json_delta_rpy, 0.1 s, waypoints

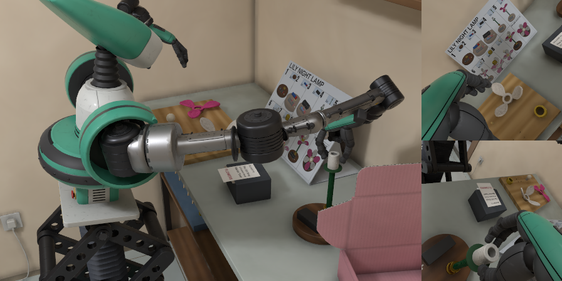R 574 -239 1021, -1 -1 -100, -53 85 0, 33, tips 15 23 124, 24 71 125, 6 71 125, -10 40 66, -21 39 60. L 283 320 1137, -1 -1 -100, -96 29 0, 96, tips 15 12 123, 21 -106 124, 4 -106 125, -13 -107 122, -28 -104 102. Base. Camera -59 -1135 1649, 28 84 -47, 94 -34 -4

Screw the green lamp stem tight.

{"right": {"position": {"x": 0.1, "y": -0.5, "z": 0.4}, "rotation": {"roll": -0.1, "pitch": -0.1, "yaw": -0.2}, "grip": 0.23, "thumb": {"thumb_x": 0.0, "thumb_y": 4.1, "thumb_z": 0.0}, "index": {"index_x": 0.0, "index_y": -7.5, "index_z": 0.0}, "middle": {"middle_x": 0.0, "middle_y": -5.9, "middle_z": 0.0}, "ring": {"ring_x": 0.0, "ring_y": 0.1, "ring_z": 0.0}, "little": {"little_x": 0.2, "little_y": -0.1, "little_z": 0.0}}, "left": {"position": {"x": -0.2, "y": 0.2, "z": -0.6}}, "base": {"forward": -0.1, "left": -0.3, "turn_left": 0.0}}
